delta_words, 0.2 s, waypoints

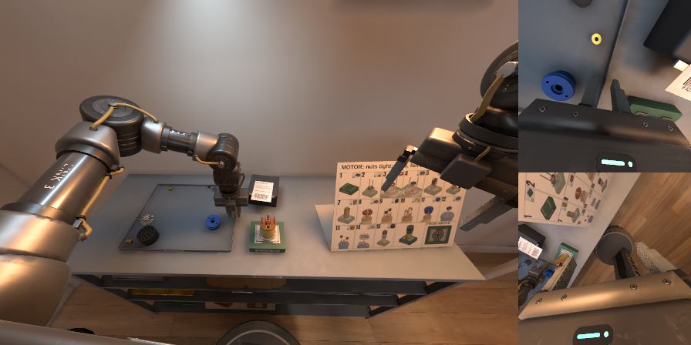R 299 250 195, 0 100 0, 70 0 -71, 110. L -93 556 378, 0 100 0, 100 0 1, 24. Base. Camera 590, 0 67 74, 100 0 0

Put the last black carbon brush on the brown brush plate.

R right 0 L left 10 up 21 away 12 ccw 9
